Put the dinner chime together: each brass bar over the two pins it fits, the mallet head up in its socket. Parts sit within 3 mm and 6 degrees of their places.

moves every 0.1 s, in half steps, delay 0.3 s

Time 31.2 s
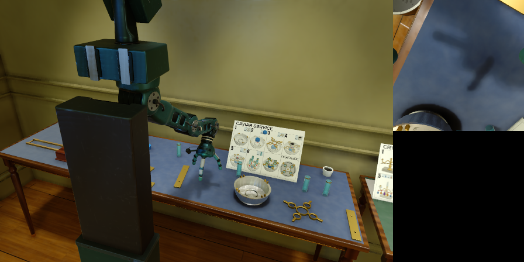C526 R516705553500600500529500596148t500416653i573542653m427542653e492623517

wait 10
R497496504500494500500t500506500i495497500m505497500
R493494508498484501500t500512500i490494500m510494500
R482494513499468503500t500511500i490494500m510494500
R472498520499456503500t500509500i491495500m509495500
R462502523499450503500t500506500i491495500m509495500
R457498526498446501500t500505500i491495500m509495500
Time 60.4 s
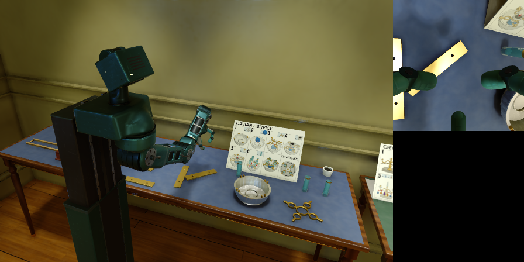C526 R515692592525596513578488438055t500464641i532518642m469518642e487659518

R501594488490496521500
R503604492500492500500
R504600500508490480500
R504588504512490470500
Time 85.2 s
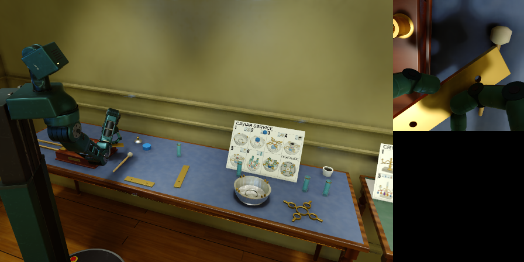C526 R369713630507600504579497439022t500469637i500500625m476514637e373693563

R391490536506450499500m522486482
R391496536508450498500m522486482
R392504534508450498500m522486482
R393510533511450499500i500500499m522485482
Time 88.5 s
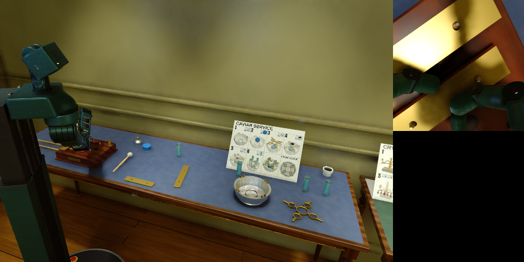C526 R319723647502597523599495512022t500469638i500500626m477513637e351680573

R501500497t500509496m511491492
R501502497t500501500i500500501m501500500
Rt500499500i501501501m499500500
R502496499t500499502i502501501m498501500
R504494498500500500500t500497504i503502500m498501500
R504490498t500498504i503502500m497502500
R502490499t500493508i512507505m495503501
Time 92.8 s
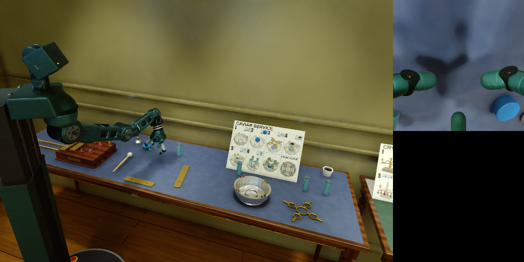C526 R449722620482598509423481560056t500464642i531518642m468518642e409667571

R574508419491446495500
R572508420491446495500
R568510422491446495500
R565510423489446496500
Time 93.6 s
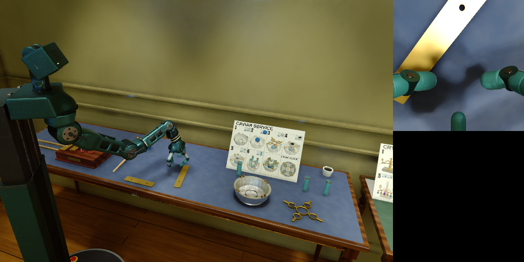C526 R477726589490598485401489495056t500464642i531518642m468518642e418681552

R510510488497486499500
hold
hold
hold
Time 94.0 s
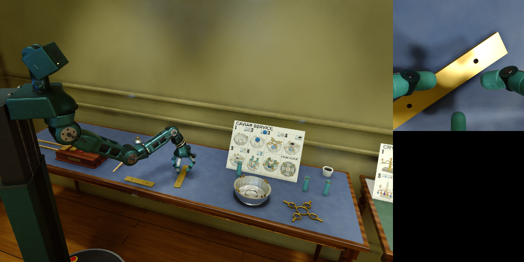C526 R484728580495598479405489471056t500464642i531518642m468518642e419683547

R498508501
R498516501
R497528504502500499500
R498534505
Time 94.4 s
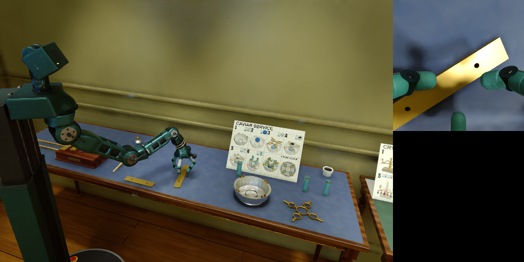C526 R484730580495598479405489471056t500464642i531518642m468518642e419684547

R497534504
R498528501
R500524500
R500520500t500501498i498499496m503498496
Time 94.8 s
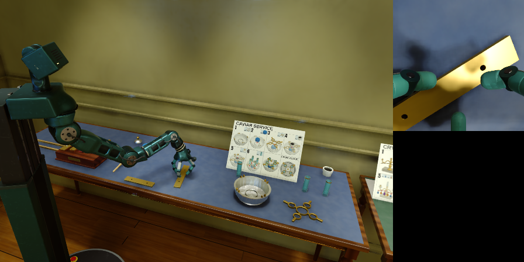C526 R484735581496598480405490470056t500464642i531518642m468518642e418685547

R500516500t500507495i493496495m508496495
R501514502t500511495i490494495m511494495
R501510502i490494498m510494498
R501506502t500500502i491495499m497502500
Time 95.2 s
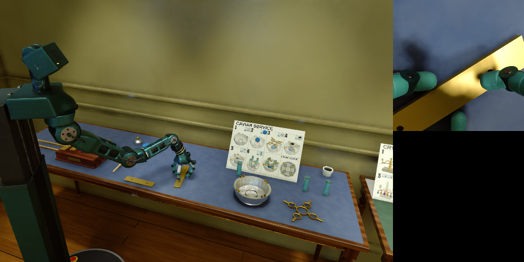C526 R484739581496598480405490470050t500466639i529517638m471517639e418685547

Rt500493504i496497500
Rt500494503m500500499
Rt500502498i494496495m512493494
Rt500510495i486492489m520488488
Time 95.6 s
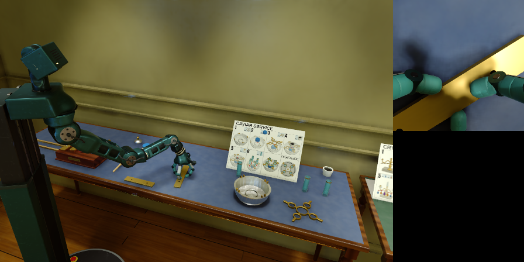C526 R484740581496598480405490470038t500471638i518510636m473515637e418685547

Rt500515492i482490485m524486484
Ri487493490
Rt500517489i492495496m526485483
Ri497499502
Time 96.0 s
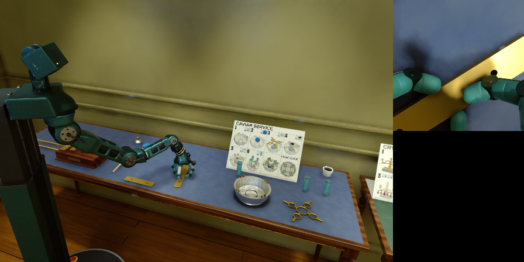C526 R484740582496598480405490470028t500470637i506504627m475515637e418685547

Ri499500503
hold
hold
R500500500
R500496500
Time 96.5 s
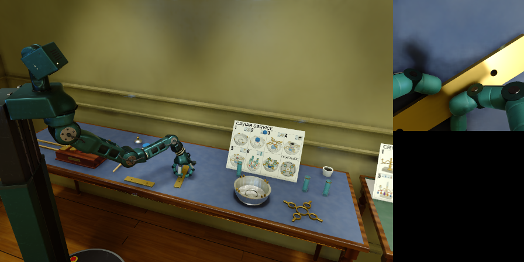C526 R484740582496598480405490471023t500470637i500500626m475514637e418685547

R500490500
R500482500500500500500
R497468504502504499500
R493454512504512498500
R476446532508526498500
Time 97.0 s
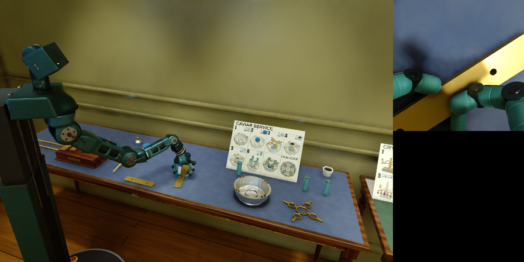C526 R484740582495598480405489471022t500469638i500500626m476514638e418685547

R460444554510540497500
R446448571513548498500
R438454578514552497500m524485481
R433460580514552497500m524485481
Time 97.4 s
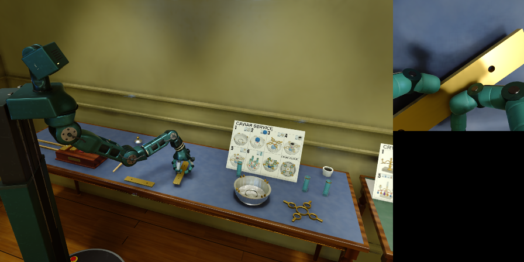C526 R479730588493599485401491487022t500469638i500500626m477514638e417683551

R431464581513552500500m523485481
R429466582513552500500m523484481
R426470581513554500500m523484481
R425474582513554503500m523484481
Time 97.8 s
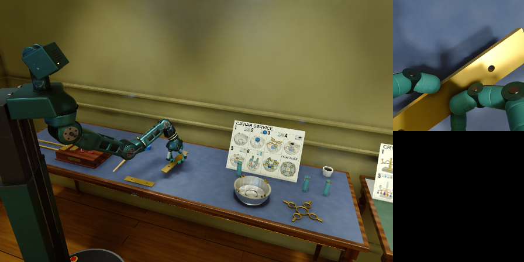C526 R468723602492600496402493519022t500469638i500500626m477513638e412678560

R422478581513552505500m523484481
R418482578513552505500m523484481
R417486575513552505500m523484481
R416488573512554507500m523484481
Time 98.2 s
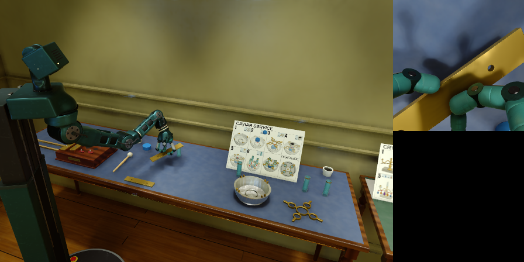C526 R450718622492599510419487557022t500469638i500500626m477513638e407670571

R414490569513554509500m523484481
R411492564513552509500m522484481
R411492560513552509500m522483481
R409492556513552509500m522483481
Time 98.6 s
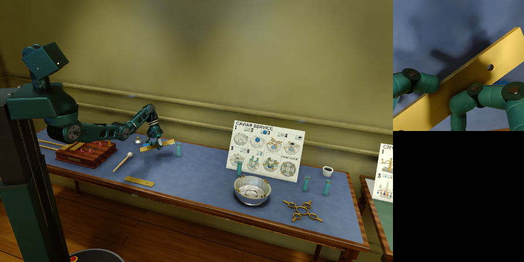C526 R435716636493598521443479579022t500468638i500500626m477513638e400660579

R409490552512552507500m522483481
R406490544511552508500m522483481
R406486540509554509500m522483481
R404486532505554511500m522483481
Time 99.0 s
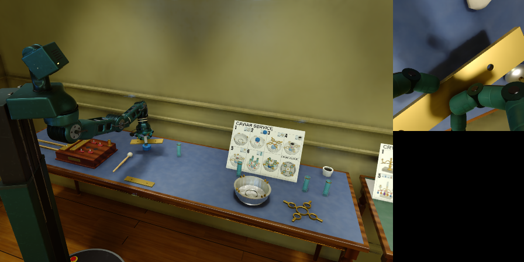C526 R414716650498595532482468593022t500468638i500500626m477513638e392654585

R404482527504554512500t500519489m521483481
R402482519502554513500i499500499m521483480
R402480513499552512500m521482480
R401484502495552513500m521482480
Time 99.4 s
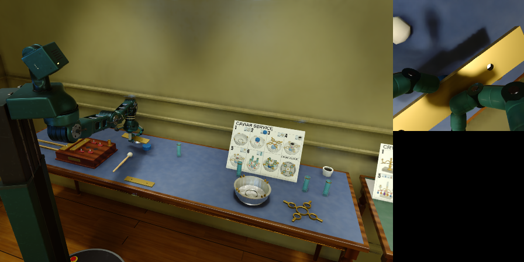C526 R394714658505593536520464591022t500468638i500500626m477513638e383651588

R401482498492552515500m521482480
R401488489490552516500m521482480
R399490485492552515500m520482480
R400500474491550518500m520482480
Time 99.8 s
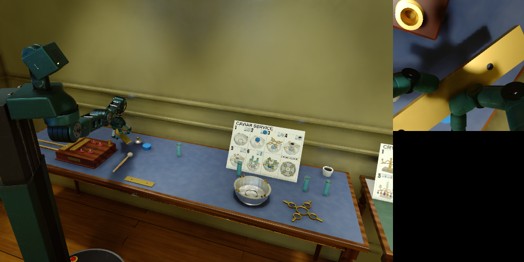C526 R373711659509595530556470577023t500468639i499499625m478513638e373651589

R398502466494550519500m520482480
R401508453495550518500m520481480
R404510447498548519500m520481480
R420512446500542518500m520481480
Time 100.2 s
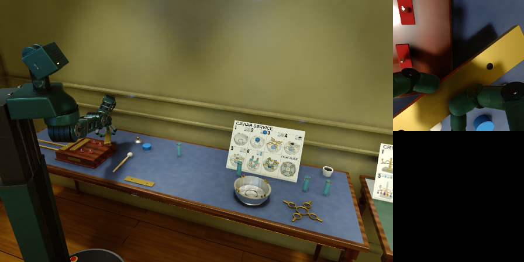C526 R355711656508597523580481556023t500468639i499499625m478513638e365661586

R437512453503536514500m520481480
R462512468504524512500i500500501m520481481
R480510483504514507500m519481481
R495506494m519481481
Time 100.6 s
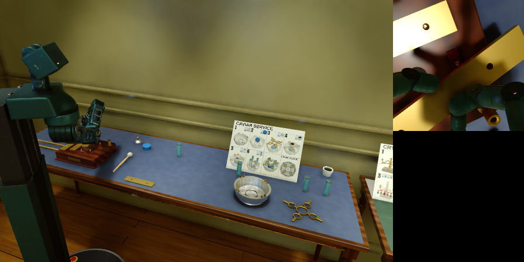C526 R336713645503598520596492527023t500468639i499499625m478513638e358679575

Rm519481481
Ri500500499m519480481
Rm519480481
Rm519480481
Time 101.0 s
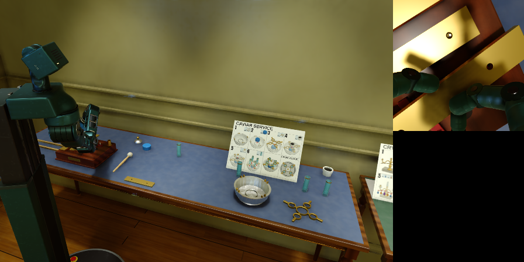C526 R332716642501598522598495518023t500468639i499500626m478513638e358683572

R503496496501504502500m519480481
R503498496503510501500m518480481
R504500496505512502500m518480481
R503500496505510502500m518480481
R503502496m518480481
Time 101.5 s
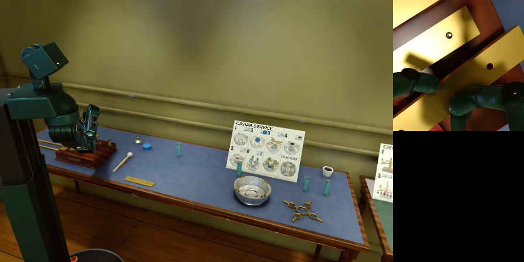C526 R332716642501597522599496516023t500468639i499499625m478513638e358684571

R502502499500502500500m518480481
R502506499m518480481
R501508497i500500501m517480482
R499508498m517479482
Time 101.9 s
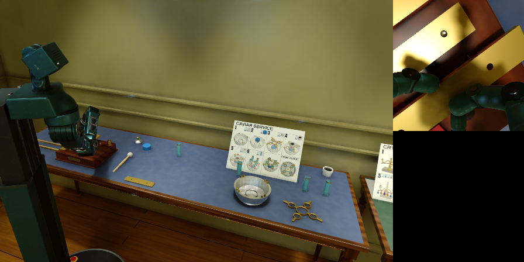C526 R333717642501597525599496510023t500468639i499499625m478513638e358687569

R499508498m517479481
R499510498m517479482
R501510497i500500499m517479482
R501506497m517479482
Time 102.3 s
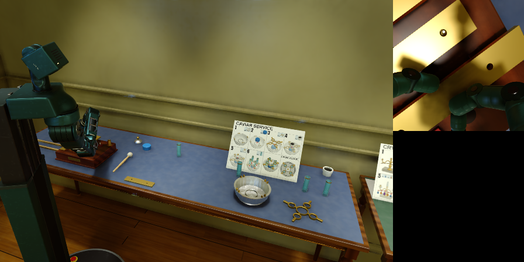C526 R333720642502597525599496510023t500468639i499500626m478513638e358687568

R501502497m516479482
R500500500m516479482
Rm516479482
Ri500500501m516479482
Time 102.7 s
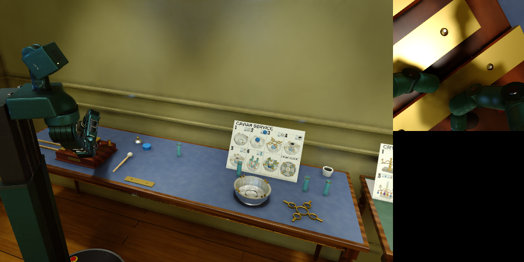C526 R333722642502597525599496510023t500468639i499499625m478513638e358688568

Rm516479482
Rm516478482
Rm515478482
R501494497i500500499m515478482
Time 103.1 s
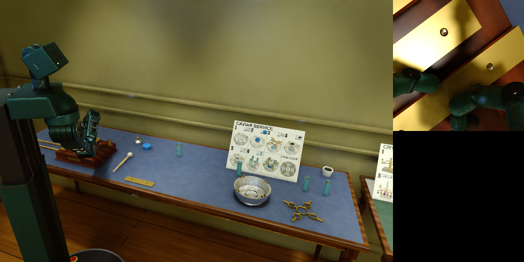C526 R333723642502597525599496510023t500468639i499500625m478513638e358688568

Rm515478482
R501494497m515478482
Rm515478482
Rm515478482
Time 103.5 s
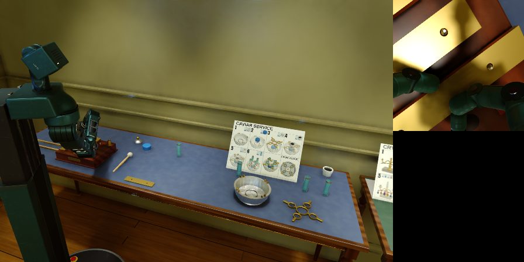C526 R333722642502597525599496510023t500468639i499499625m478513638e358688568

Ri500500501m515478483
R499500498t500510495m510489492
R499502498t500500499i500500499m501500500
R501500497t500500501i501500500m499500500
R502494499t500498503i502501500m498501500
R504494498t500497505i503502501m497501500
R504490498t500496506i505503502m496503500
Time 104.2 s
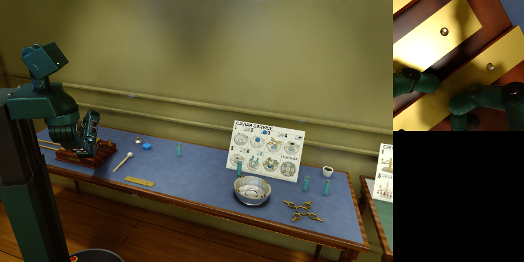C526 R333723642502597525599496510023t500467639i499499625m477513638e358688568

R502490499t500494507i516509507m494504500
Rt500498503i522512509
R501498497t500499499i522513509m497501500
Rt500500497i515509507
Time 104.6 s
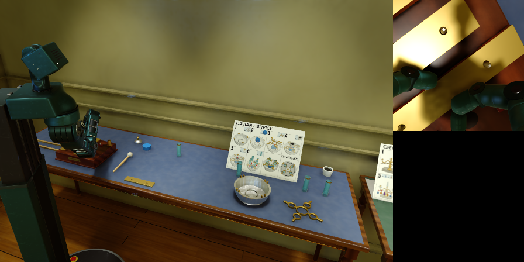C526 R333721642501597525599496510030t500464644i503502626m474515638e359688568

Rt500503495
R500494500t500499500i507504506m498501504
R500482500t500501499
R505466497498504501500t500500499m498501503
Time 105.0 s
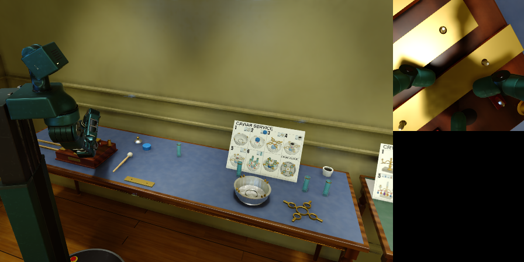C526 R333720641501597525599496510052t500462644i527515637m471517638e359688568

R515452490496510502500
R535456476492518502500t500501498
R555476462488526504500t500500499
R570496452486534507500
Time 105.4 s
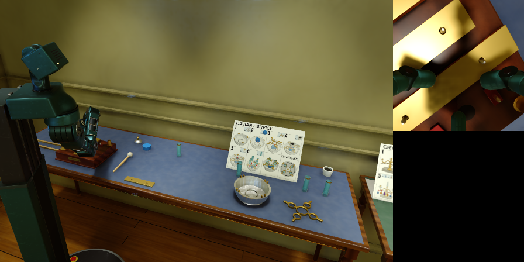C526 R335714641502597524600497507056t500463642i531518642m468518642e359687569

R578504446487536506500t500500501
R580508445489538505500
R581512442491538504500
R582514441493538504500
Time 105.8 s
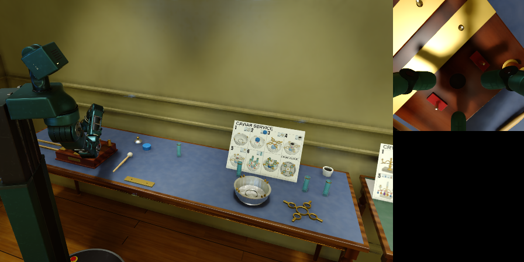C526 R348711631502599515599500485056t500464642i531518642m468518642e366691565

R583516439493538504500
R583518439495538503500
R585520438496538502500
R585520438497538499500
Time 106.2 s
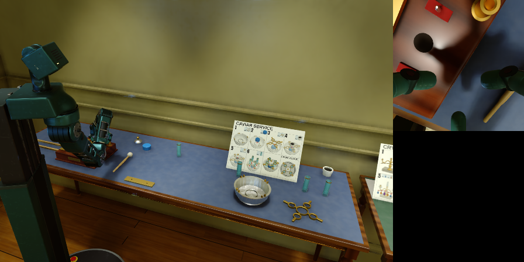C526 R363714620502599510592502462056t500464642i531518642m468518642e374699555

R586520435497538499500
R586520435497538499500
R587518432496538497500
R587518432497536495500
